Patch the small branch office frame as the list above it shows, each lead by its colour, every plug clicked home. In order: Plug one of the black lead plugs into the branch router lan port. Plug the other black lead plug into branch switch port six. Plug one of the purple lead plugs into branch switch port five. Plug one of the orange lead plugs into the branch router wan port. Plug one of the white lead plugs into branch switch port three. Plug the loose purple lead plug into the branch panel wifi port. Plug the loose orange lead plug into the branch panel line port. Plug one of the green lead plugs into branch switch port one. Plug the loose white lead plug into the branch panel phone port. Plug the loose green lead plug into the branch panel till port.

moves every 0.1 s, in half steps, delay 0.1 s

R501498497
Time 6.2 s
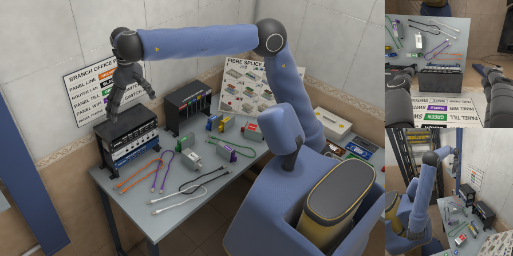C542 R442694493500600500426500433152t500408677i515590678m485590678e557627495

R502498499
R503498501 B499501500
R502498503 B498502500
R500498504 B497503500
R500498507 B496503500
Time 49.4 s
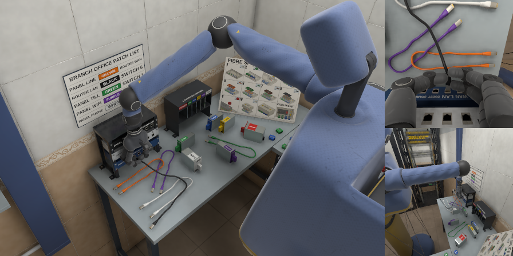C542 R437782506499600501423500436002t500487659i515507657m485514660e526645540

R499496498
R500496500500498500500
R500498500501496502500
R501498502501494502500
R499498503501492502500
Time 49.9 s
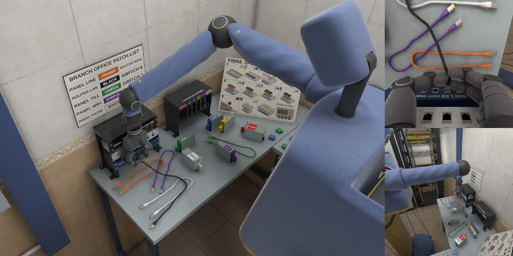C542 R437782506499600501425500434002t500487659i515507657m485514660e527645540

hold
hold
hold
R496498498507504496500
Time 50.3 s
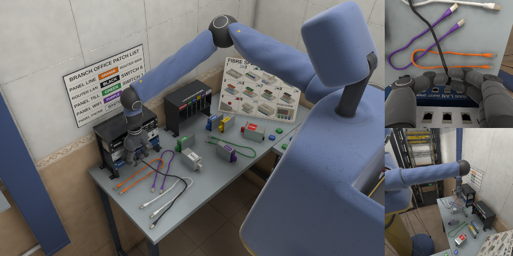C542 R437782507498600501427499432002t500487659i515507657m485514660e527644541

R496498498511508491500
R494498494512506489500
R497496495509502488500
R501496497500500500500
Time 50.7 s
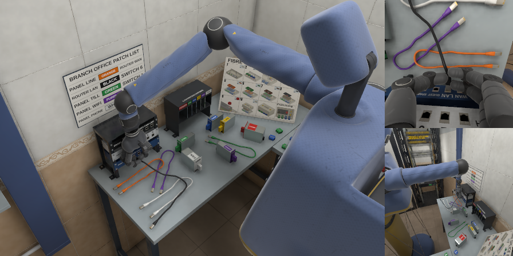C542 R436782507504600507425508435002t500486659i515507657m485514660e522644536

R502498499489500513500
R503498501483500519500
R503498501483500519500
R502498499487500514500e540512534
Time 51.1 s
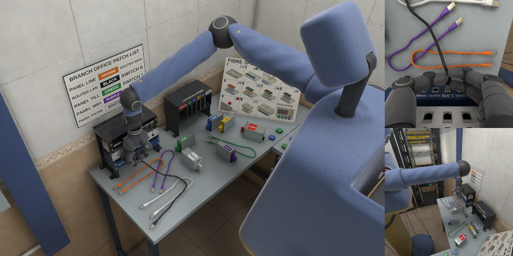C542 R437782507496600500424497435002t500486659i515507657m485514661e527645541

R498498497493500508500
R497498495502496496500
R496496498511492487500
R496496498512494489500
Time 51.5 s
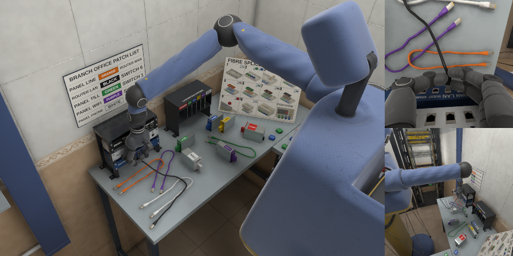C542 R437782507494600498426494433002t500486659i515507657m485514661e532646545

hold
Rt500516490i500493497
hold
hold
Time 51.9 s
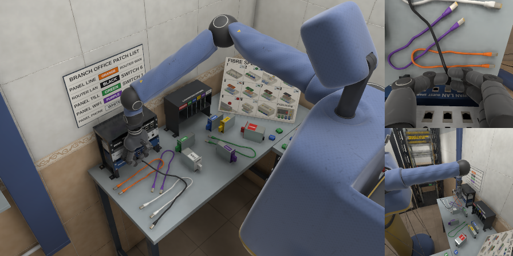C542 R437782507498600501426499432001t500487659i515507657m485514661e527644541

hold
hold
R497498499503498501500
R496498500504496502500
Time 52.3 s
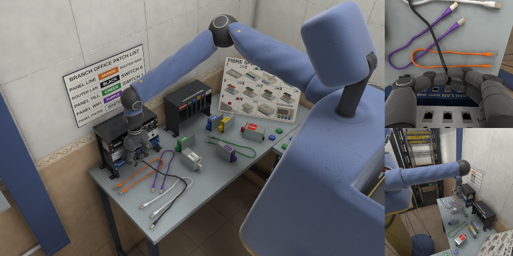C542 R437782507498600502427499432001t500487660i515507658m485514661e527644541

R495498503505496504500
R493498504505496504500
R492498507505496504500
R489500509505496504500
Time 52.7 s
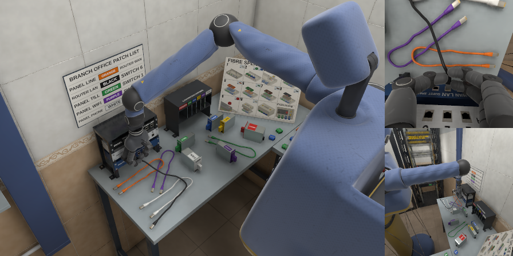C542 R437782507495600504428500430001t500487660i515506658m485514661e527643541

R485500511
R484500512
R483502514
R481504515
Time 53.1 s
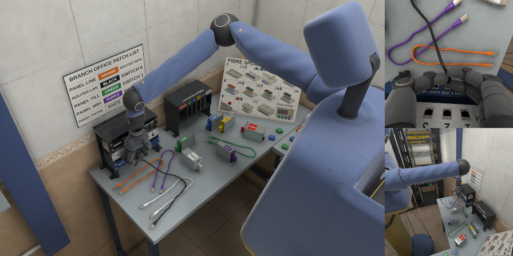C542 R436781508494600506429500429001t500487659i515506657m485514661e527643541

R479504516
R479506519
R499504498
hold
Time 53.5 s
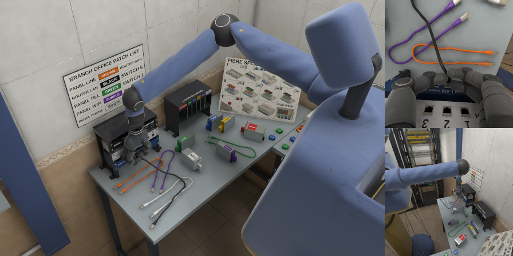C542 R436781508493600506429500429001t500486659i515506655m485514661e527643541

hold
hold
hold
hold
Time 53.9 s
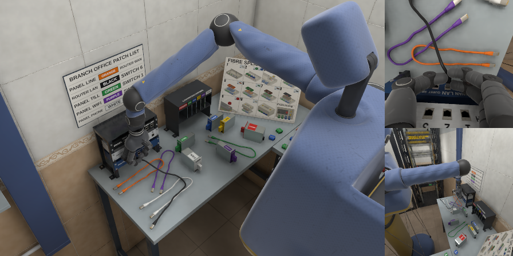C542 R436782508493600506429500429001t500486660i515506657m485514661e528643541

R496502498
R498502497
R501500495
R506498490
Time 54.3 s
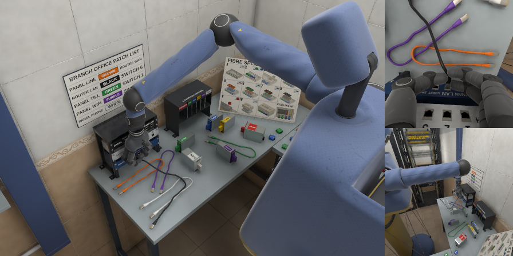C542 R436782508493600506429500429001t500486660i515506657m485514661e528643541

R508496486
R510496485
R509494488
R508496491
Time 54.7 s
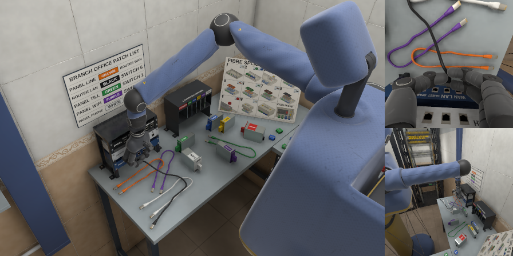C542 R438782506493600506429500429001t500487660i515506657m485514661e528643542

R505496493
R503498494
hold
R502498496
hold
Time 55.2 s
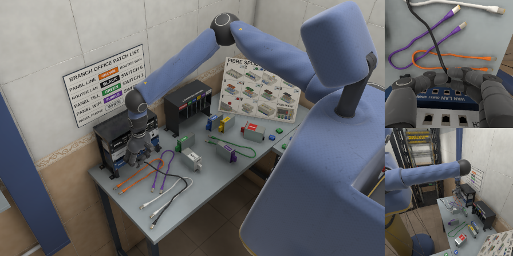C542 R439781505493600506429500429001t500487660i515506657m485514661e529643542

hold
R504498491499492498500
R508498482499484498500
R512498472499476498500e494490494
R515500466499468498500
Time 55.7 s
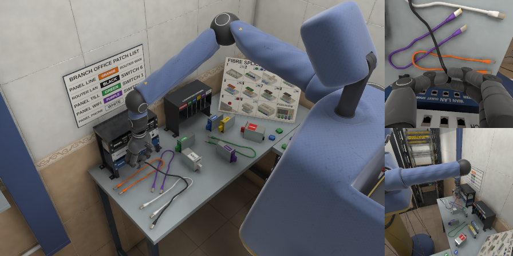C542 R440781503494600505433500425001t500487660i515506657m485514661e529643542

R514500460498460497500
R514504455498454497500
R509508456498452497500i500493496m500484492
R505510456498450497500e474494475
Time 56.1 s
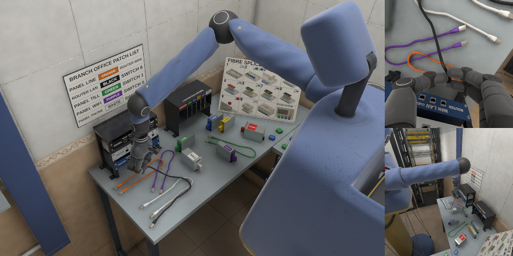C542 R443782496495600502456500410001t500487660i515506657m485514661e527640540

R499510454498450497500e469494470
R493512456499452498500e468496468
R490514458501452497500
R487516457501452497500
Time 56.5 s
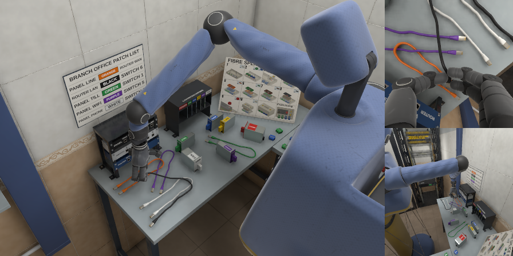C542 R443785487497600500491500400001t500487660i515506657m485513661e521638535

R488518459501452497500
R487522461499454498500
R486524464499456498500e464506458
R488526470502460499500e469506462
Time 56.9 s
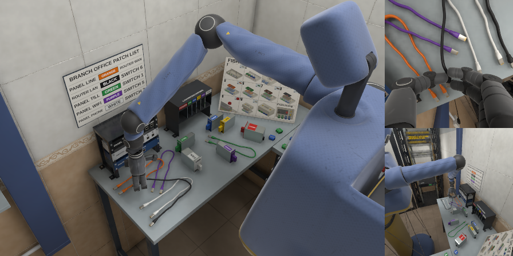C542 R440789479499600499526500403001t500487660i515506657m485513661e514638527

R490526474502466499500e476528474
R493530479500472500500e490548494
R493528488500478500500e495540499
R496526493501482502500
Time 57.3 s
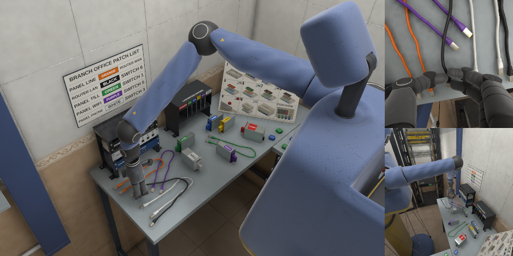C542 R438795474501600500549499413001t500487660i515506657m485513661e509642521

R497512495
hold
hold
R499498498500500500500
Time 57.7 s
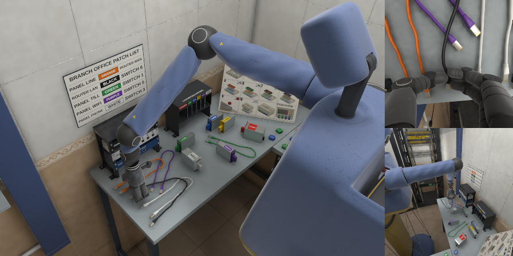C542 R437799473500600500556500417001t500487660i515506658m485514661e508645520

hold
hold
hold
hold
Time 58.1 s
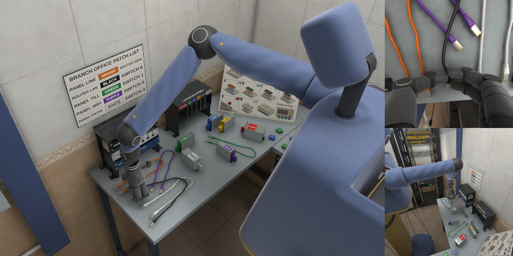C542 R437798473499600500557500418001t500487660i515506658m485514661e508645521

R501498497500500500500
hold
hold
hold
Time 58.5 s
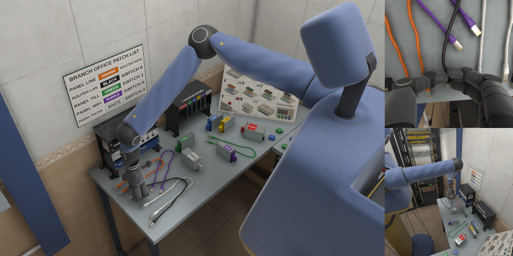C542 R437798473499600499557500418001t500487660i515506658m485513661e509645521

R501498497
hold
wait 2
Rt500517488
R501502497t500513491i500496497m500488494
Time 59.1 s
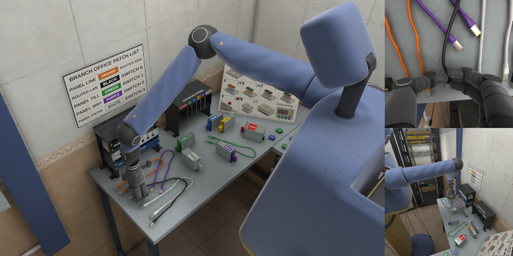C542 R437798473499600499557500418001t500487660i515506658m485513661e509645521

R502506496501500497500t500504496i500504500m500496497
R502506496t500495499i500510502m500503499
Rt500493500i500511502m500505500
Rt500493500m500505500
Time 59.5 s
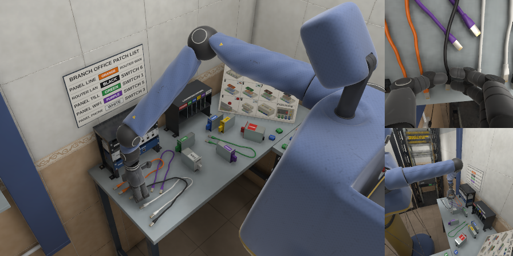C542 R437799473500600500557499418007t500484659i515512659m485515660e508645520

Rt500497499
R501498497t500500499m500501500
hold
R501500497
R501502497
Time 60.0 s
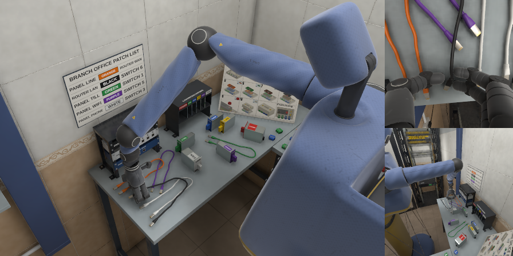C542 R437799473500600500557500418016t500480658i515518660m485519660e508646520

R501502497
hold
R501500497
hold
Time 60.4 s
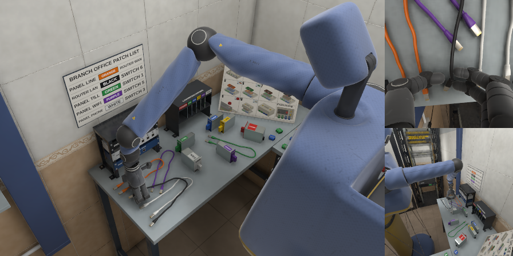C542 R437800473500600500557500418016t500480658i515518660m485519660e508646520

hold
hold
R500494496505508493500t500499500i500501500e488522484
R499490494512514484500e477536472
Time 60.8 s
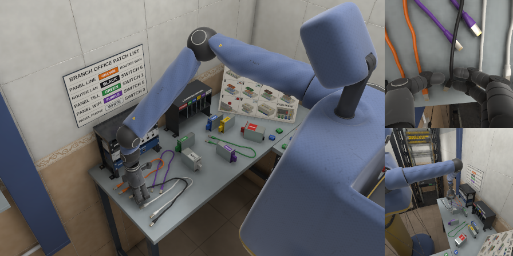C542 R437800473501600500556500417016t500480658i515518660m485519660e508646520

R500488493513518479500e467532454
R499486494515518478500e462532446
R502492492513516479500e467542450
R502490492511514482500e472536456
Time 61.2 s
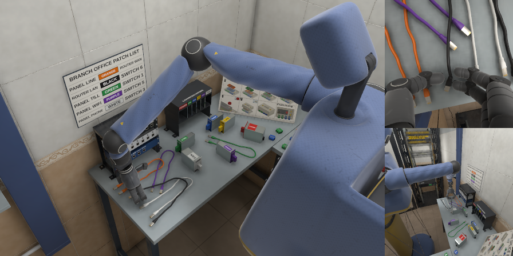C542 R438798472516598507545500411017t500480658i515519660m485519660e503652513

Re481518471
hold
hold
hold
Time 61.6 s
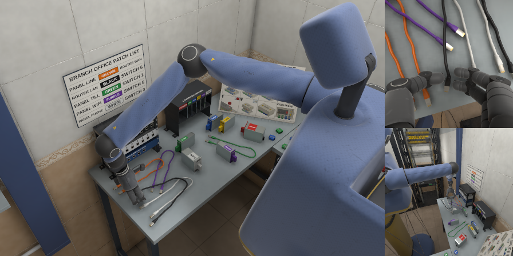C542 R438798472522597510541500409017t500480658i515519660m485519660e500656508

hold
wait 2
R500498500
hold
R502498499
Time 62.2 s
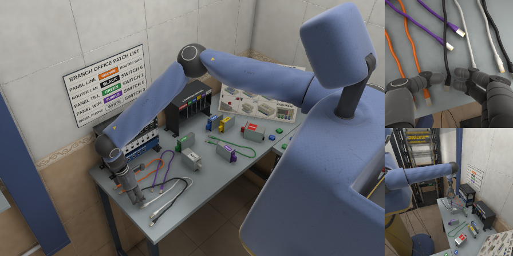C542 R438797472522597510541500409017t500480658i515519660m485519660e499656508

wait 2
R503498498501504497500t500501500i500499500m500499500
R503500498501506495500t500505498i500496498m500497498
R503500498t500501500i500499500m500499500
Rt500504498i500496498m500496498
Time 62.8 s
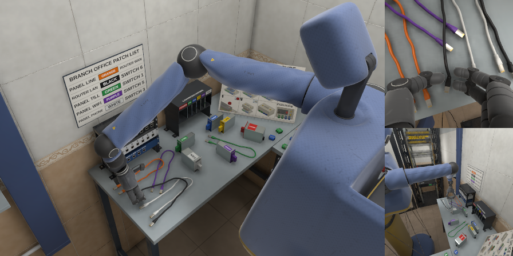C542 R438798472524597510539500408014t500481658i515518660m485518660e499656507

Rt500501501i500498501m500498501
Rt500501500i500498500m500499500
Rt500500501i500500501m500500501
Rt500502499i500498499m500498499
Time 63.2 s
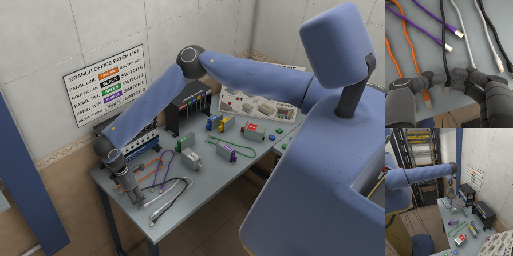C542 R438798472524597510539500408009t500484658i515515660m485515659e499657507

Rt500503501i500496501m500497501
Rt500504501m500496501
Rt500500501i500496501m500501501
Rt500498500i500495500
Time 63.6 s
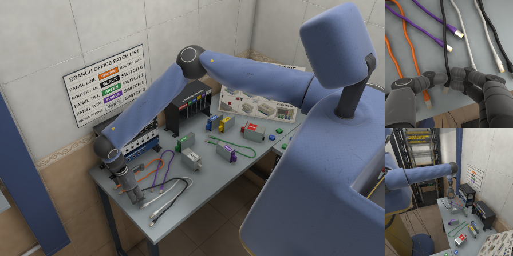C542 R438798472524597510539500408004t500486659i515512661m485513661e499657507

Rt500502498i500498498m500497498
Rt500509495i500495496m500491496
Rt500514492i500491494m500488494
Rt500514492i500490494m500488494
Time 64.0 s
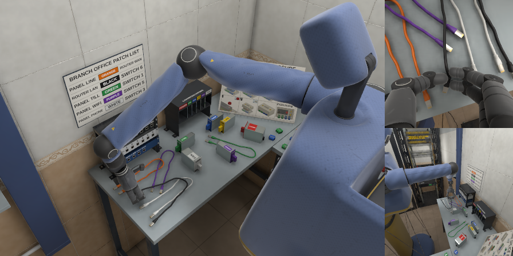C542 R438798472524597510539500408001t500487657i515509659m485512660e499657507

Rm500488494
hold
Rt500513492
Rm500487493
Ri500490494
hold
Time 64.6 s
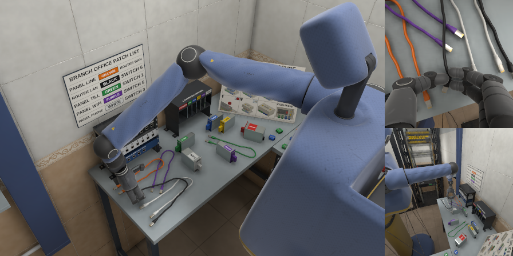C542 R438798472524597510539500408000t500489657i515508659m485512660e499657507

hold
R502480499499502505500
R504464502497506511500
R509448511495516515500
R515444519494526517500
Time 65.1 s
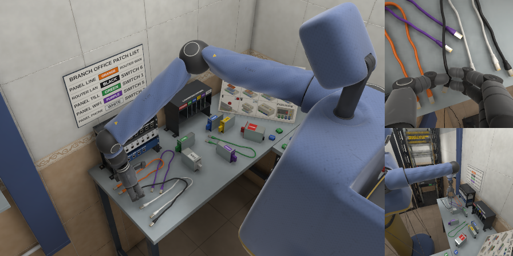C542 R439793473520598508536501407000t500489657i515508659m485512660e501654511

R518448531495536519500
R520460539496544516500
R520474544496548514500
R517484546500550512500
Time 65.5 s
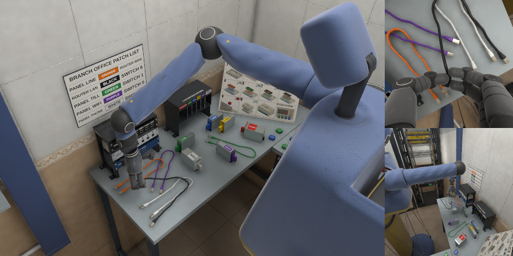C542 R442784480508600501509501400000t500489657i515508659m485512660e515650529

R513490548503550510500
R506492552505548509500
R500496553507544505500e522500522
R495498551508540502500
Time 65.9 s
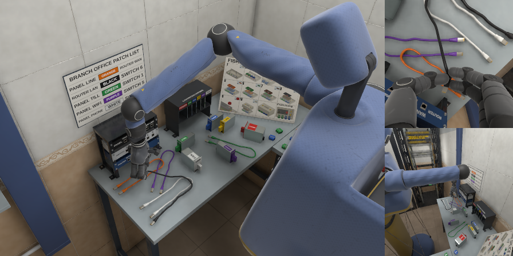C542 R444782491501600502474502404000t500489657i515508659m485512660e526652540

R488500544509536499500
R490504538508530498500
R490502531506524499500
R493500525506516499500
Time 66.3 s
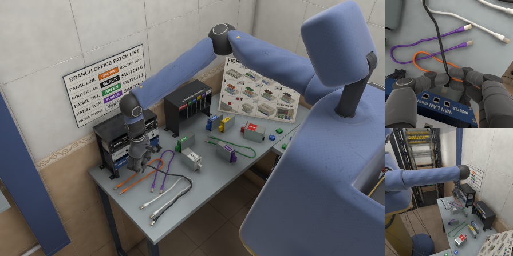C542 R442783501502600507451507413000t500489657i515508659m485512660e527653541

R495498512504508500500
hold
hold
R501498497
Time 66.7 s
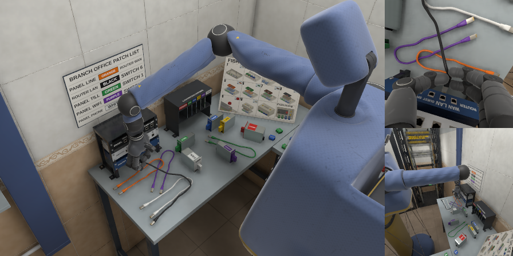C542 R441783503503600509446509416000t500489657i515508659m485512660e526653541

hold
R497500499497502502500
R493502504496502505500
R492502507496500505500
R491500505498500504500
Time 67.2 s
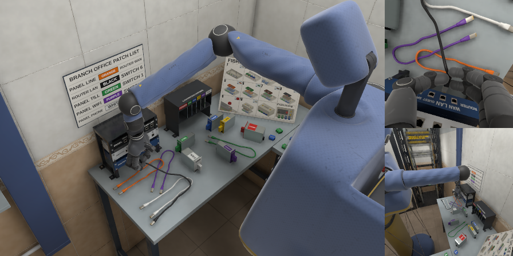C542 R441783504502600507445507417000t500489657i515508659m485512660e528654542

R491498505
R491496505
R492496502
R494498501
